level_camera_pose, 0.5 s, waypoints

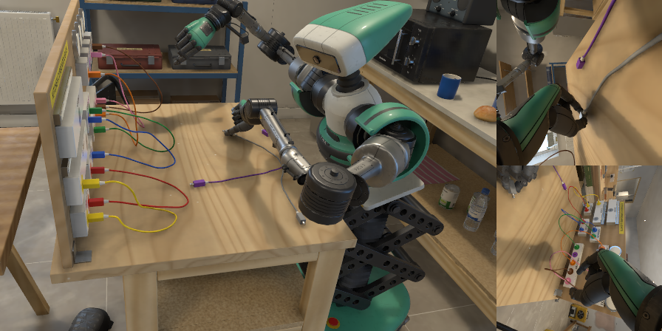R -170 386 1278, -70 71 7, -10 0 -99, 18, tips 15 24 124, 16 70 126, 6 43 74, -10 40 66, -21 39 60. L -3 551 1157, -65 68 33, -44 1 -90, 1, tips 15 -34 124, 16 -56 125, 6 -44 68, -10 -40 60, -21 -40 55. Base. Camera 569, 4 50 87, 100 -9 0
R457597570430571507490500401018t500500500i500500500m500500500r500500500l500500500 L499638539435568533456501410001t500500500i500500500m500500500r500500500l500500500 B500500500

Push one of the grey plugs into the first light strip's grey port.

Rl500500499 L493622531433568530469511406000t502483494i503518493m500500496r500499497l500499497
